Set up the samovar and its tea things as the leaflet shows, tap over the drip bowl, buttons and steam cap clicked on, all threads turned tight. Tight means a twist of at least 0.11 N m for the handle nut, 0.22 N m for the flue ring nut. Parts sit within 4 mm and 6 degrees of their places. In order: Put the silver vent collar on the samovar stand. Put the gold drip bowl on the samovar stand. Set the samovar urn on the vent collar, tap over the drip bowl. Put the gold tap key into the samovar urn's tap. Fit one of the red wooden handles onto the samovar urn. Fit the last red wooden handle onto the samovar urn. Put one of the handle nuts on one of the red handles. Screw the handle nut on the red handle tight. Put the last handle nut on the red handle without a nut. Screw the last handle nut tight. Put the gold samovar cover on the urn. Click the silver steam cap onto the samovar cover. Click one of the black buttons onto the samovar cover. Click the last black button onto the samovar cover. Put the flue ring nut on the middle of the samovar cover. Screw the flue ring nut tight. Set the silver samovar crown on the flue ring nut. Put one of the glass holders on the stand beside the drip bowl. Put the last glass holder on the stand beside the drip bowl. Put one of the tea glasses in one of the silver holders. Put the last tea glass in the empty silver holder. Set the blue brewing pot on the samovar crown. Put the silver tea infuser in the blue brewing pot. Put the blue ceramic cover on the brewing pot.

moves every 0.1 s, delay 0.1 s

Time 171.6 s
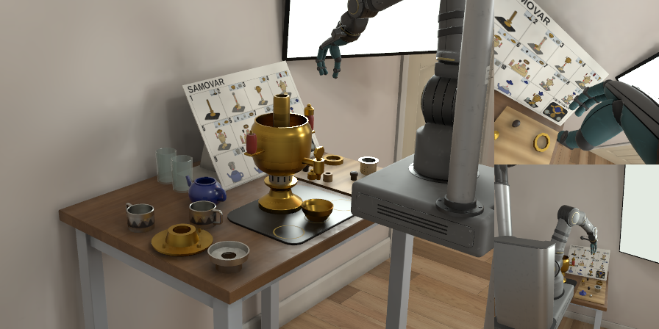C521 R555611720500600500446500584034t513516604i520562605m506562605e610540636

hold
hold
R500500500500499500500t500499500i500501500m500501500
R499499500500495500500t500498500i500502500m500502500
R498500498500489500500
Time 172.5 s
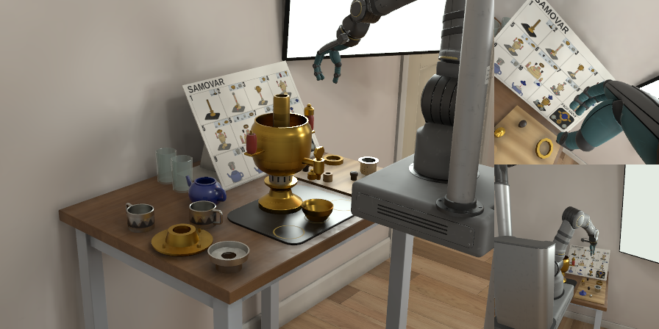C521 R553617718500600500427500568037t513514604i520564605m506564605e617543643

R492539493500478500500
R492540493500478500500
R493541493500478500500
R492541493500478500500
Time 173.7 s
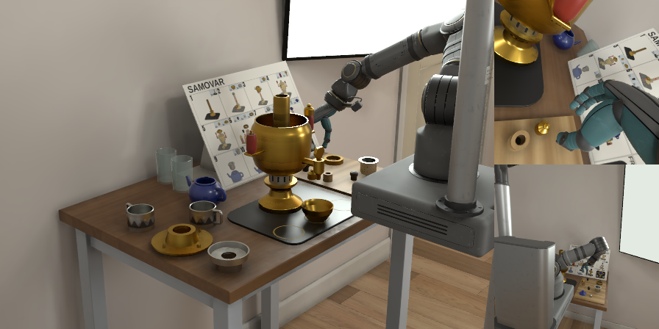C521 R545660710500600500400500493037t513514604i520564605m506564605e627576673

R496527496500480500500
R497520497500484500500
R498511499500490500500
hold
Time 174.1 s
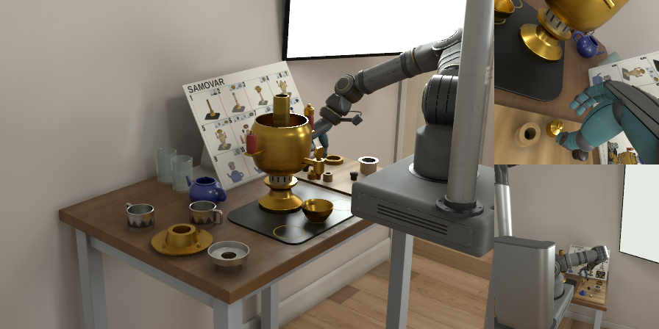C521 R544670709499600500405499469037t513514604i520564605m506564605e625589678

hold
hold
R500509500
R501518501
R500523501501500499500
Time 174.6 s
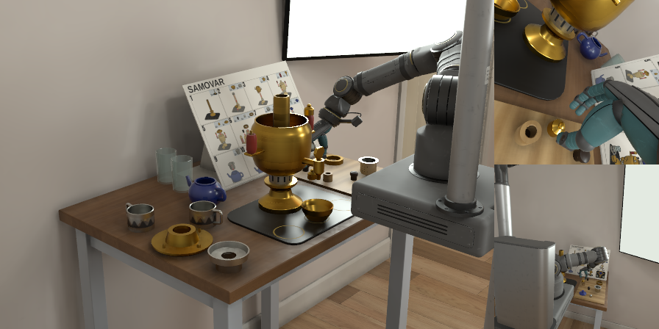C521 R544672709500600500406500467037t513514604i520564605m506564605e624592679

R500520501
R500512500
R500505500500501500500
hold
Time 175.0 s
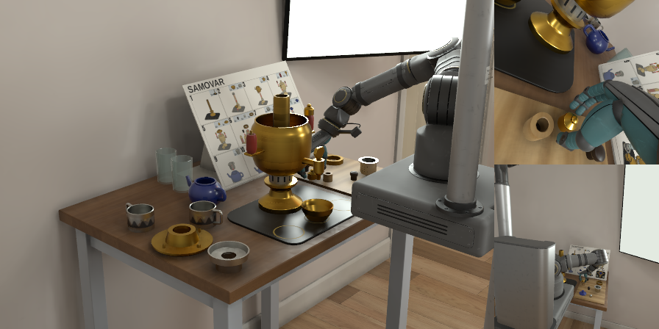C521 R544679709500600500406501467037t513514604i520564605m506564605e623595680

R500500500t500503500i500498500m500497500
Rt500509500i500492500m500492500
Rt500512500i500489500m500488500
Rt500511500i500489500m500489500
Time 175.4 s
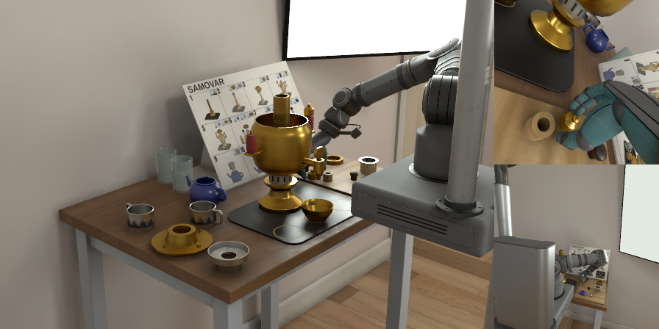C521 R544679709500600500405500468028t513519604i520560605m506560605e623595680

Rt500502500i500499500m500498500
Rt501507498i499498499m499498498
Rt501514495i499496498m499495497
Rt501515495i499494498m499493497
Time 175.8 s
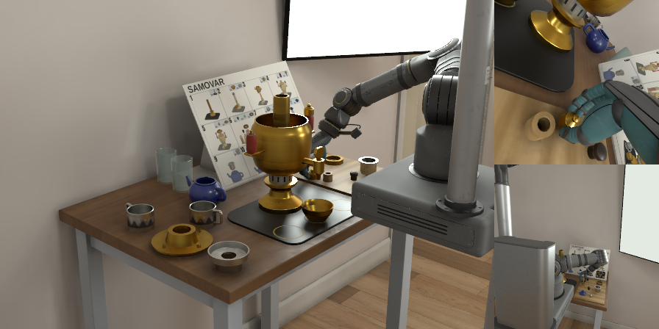C521 R544679709500600500405500468020t513523605i520556605m506555605e623595680

Rt501514496i499492498m500492498
Ri499491498m500492497
hold
Rm500493497
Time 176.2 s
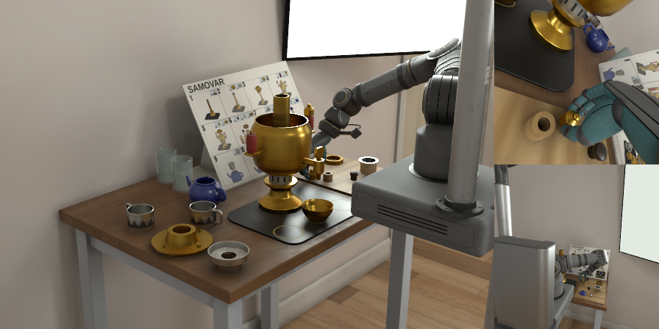C521 R544679709500600500405500468017t513525604i520555605m505554605e623595680

hold
hold
R498485500500501500500
R496469501500502500500
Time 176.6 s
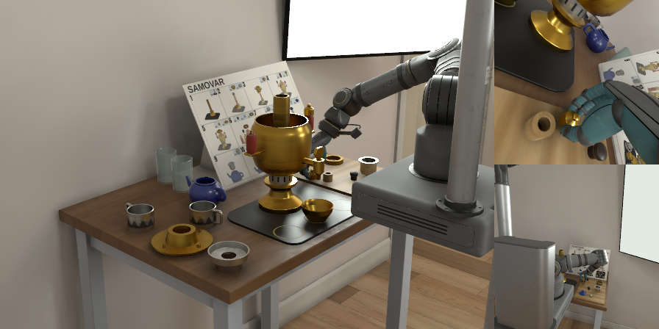C521 R544679709500600500405500468017t513525604i521555605m505554605e623594680

R489454503500505500500
R481449504500506500500
R471448502500507500500
R465450500500507500500
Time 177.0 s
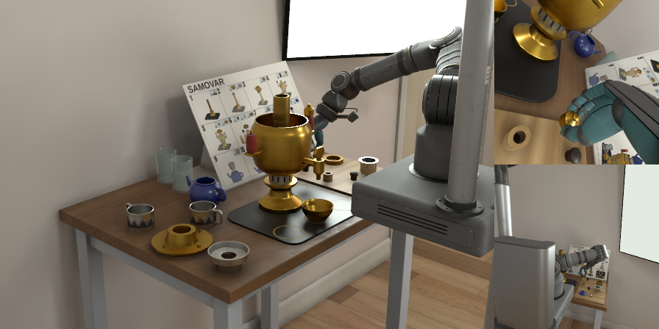C521 R539663710500600500404500474017t513525604i521555605m505554605e621584678

R459453497500507500500
R457456493500507500500
R455458488500508501500e471474492
R455460483500508501500e471474489
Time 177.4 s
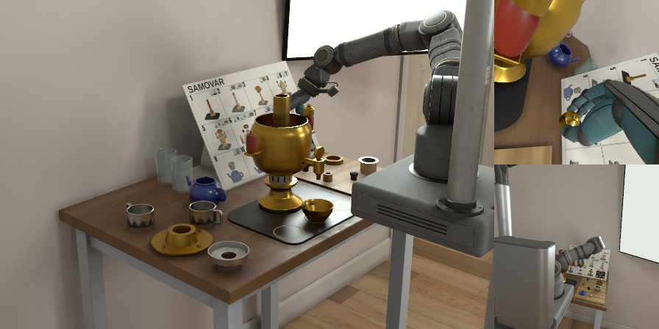C521 R524645709501600500402501482017t513525604i521555605m505554605e611574676

R456463478500507500500e471475487
R458465473500507500500e473476485
R460467466500507500500e475475482
R464469461500507501500e478474478
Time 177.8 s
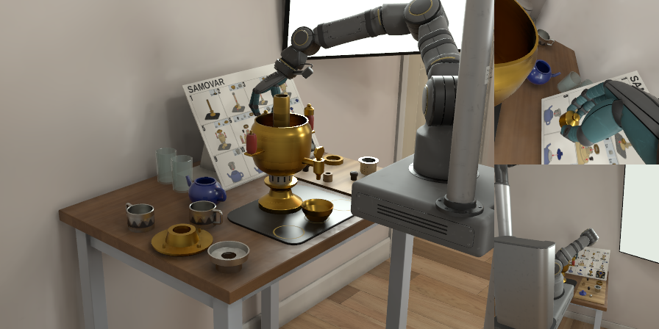C521 R510633701501600500400501491017t513525604i521555605m505554605e603568672

R468472456500507501500
R473474452500507501500
R479477447500507500500
R485481444500508500500
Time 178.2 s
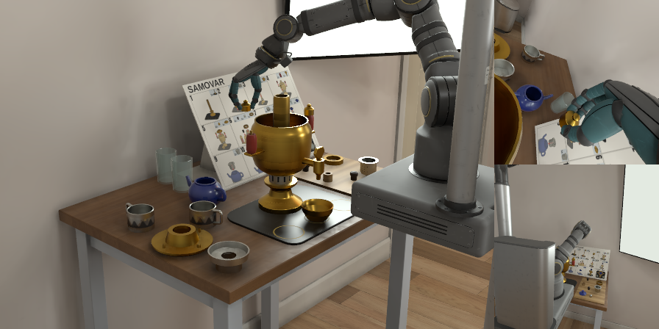C521 R497622683500600500400500501017t513525604i521555605m505554605e595555660

R493485441500508500500
R501489440500508500500
R509495441500507500500
R515502444500507500500
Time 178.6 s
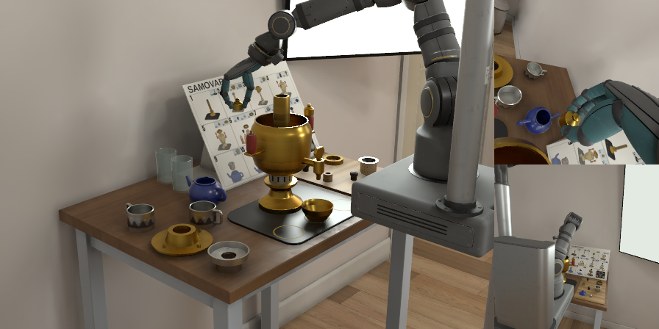C521 R495617661500600501401500511017t513525604i521555605m505554605e595544644

R519511455499507500500
R519516467499507500500
R513513482
Rm500494498
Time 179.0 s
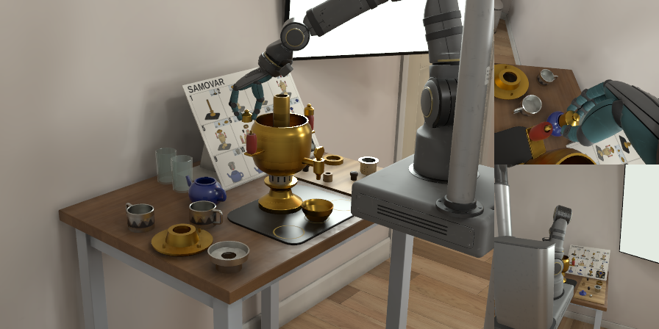C521 R501621645499600500402499520017t513525604i521555605m505554605e597539630

hold
R500499501500500499500
R500499501
hold
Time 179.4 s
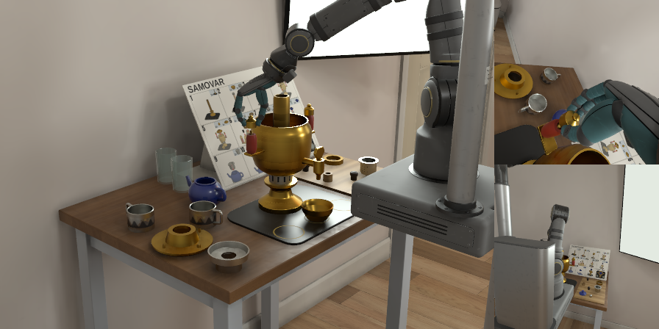C521 R502622644500600500402500521017t513525604i521555605m506554605e597539630

hold
R500502501
R500504501
R500506501
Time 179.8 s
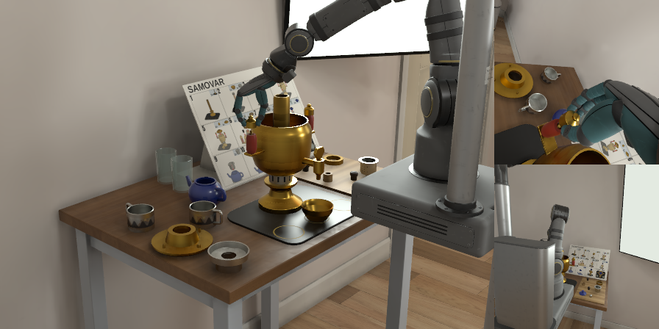C521 R502622644500600500402500521017t513525604i521555605m506554605e597539630

R500507501
R500508501
R500508501
R500505501
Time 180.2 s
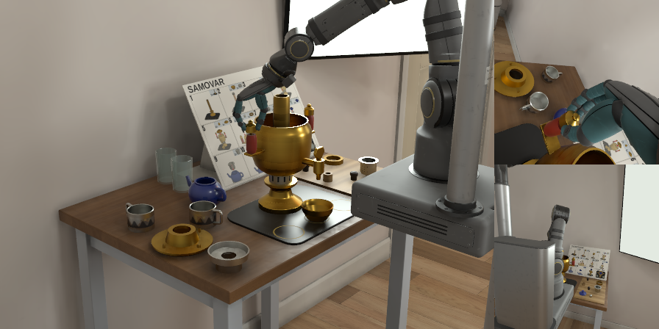C521 R502625644500600500402500521017t513525604i521555605m506554605e596540631

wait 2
Rt501511497i499494499m500496499
Rt500504499i499498499m500499499
Rt500499500i500501500m500501500
Rt500499500m500501500
Rt500498500i500502500m500502500
Rt500498500i500503500m500503500
Rt500494500i500506500m500507500
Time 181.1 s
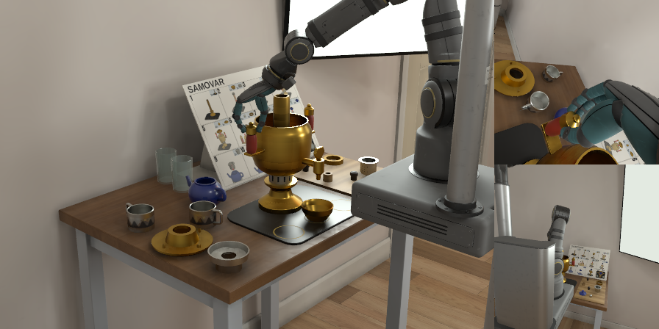C521 R502626644500600500402500521022t512522604i520557605m506556605e595540632

hold
Rt501495500i500504500
hold
R500500501500499500500
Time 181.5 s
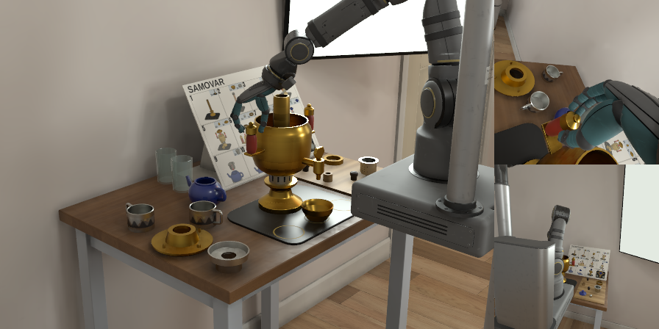C521 R502626644500600500402500521033t513516604i520562605m506562605e595540632

R500500501500494500500
R500500500500485500500
R500500500499470500500
R499499501499457500500
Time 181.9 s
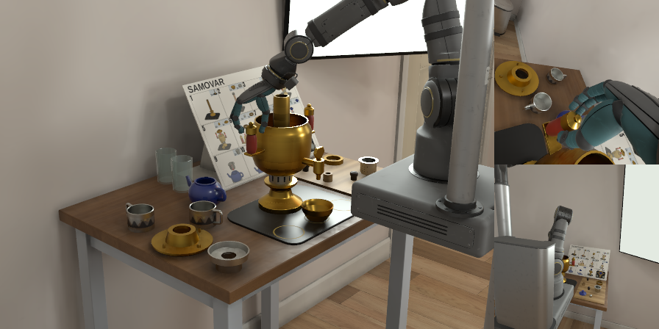C521 R502626644501600501400501503034t513516604i520562605m506562605e597542640

R499498502499449501500
R500498502499447501500
R500499501499446501500
R500500501500446500500
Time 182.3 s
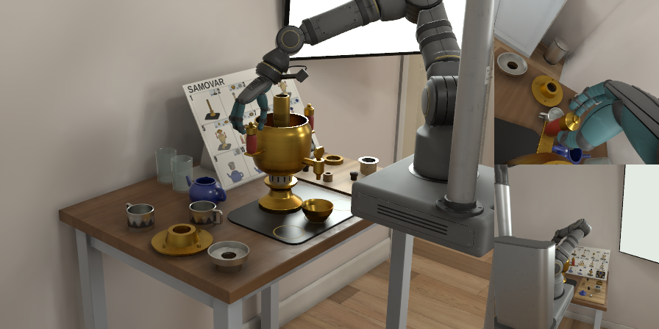C521 R502625644500600500414500449034t513516604i520562605m506562605e599556662

R500501501500446500500
R500501500500447500500
R500501500500447500500
R500500500500449499500
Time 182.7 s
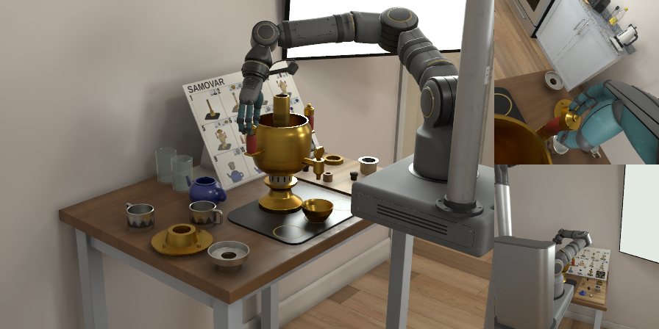C521 R502625645499600500466500406034t513516604i520562605m506562605e588575673

R500500499500465499500
hold
R501499500501496500500
Rt500503500i500498500m500497500
